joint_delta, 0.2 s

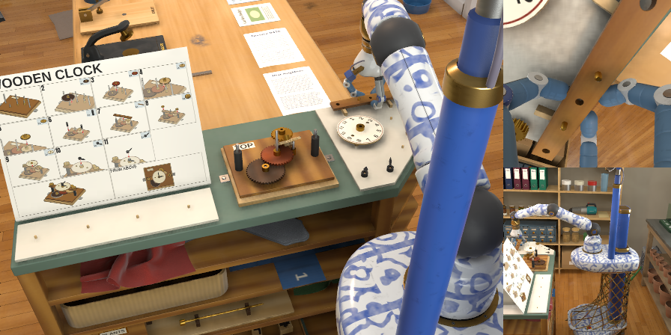R joints 0 58 -27 57 24 70 -21, 655 -133 924, -1 -1 -100, 100 -5 -1, 29, tips 0 -28 132, 16 11 131, -16 11 130. Torso joints 548. Base. Camera -460 483 1788, 73 -19 -65, -29 -95 -5

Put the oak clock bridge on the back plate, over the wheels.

R500494499496497510502483t500509497i494494497m506494497
